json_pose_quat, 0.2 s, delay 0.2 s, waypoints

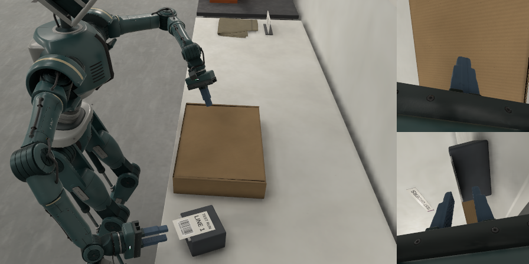R 411 -504 871, 90 41 -13, -12 -7 -99, 31. L 520 50 986, 36 -34 -87, -86 24 -45, 0. Base. Camera 556 -1205 1811, -5 79 -61, 100 7 1
{"right": {"position": [0.411, -0.504, 0.871], "rotation": [0.552, -0.636, 0.402, -0.359], "gripper": 0.031}, "left": {"position": [0.520, 0.050, 0.986], "rotation": [0.050, -0.561, 0.787, -0.251], "gripper": 0.000}, "base": [0.000, 0.000, 0.000]}

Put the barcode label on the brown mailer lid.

{"right": {"position": [0.426, -0.503, 0.876], "rotation": [0.550, -0.636, 0.403, -0.361], "gripper": 0.028}, "left": {"position": [0.521, 0.051, 0.985], "rotation": [0.045, -0.565, 0.786, -0.248]}}
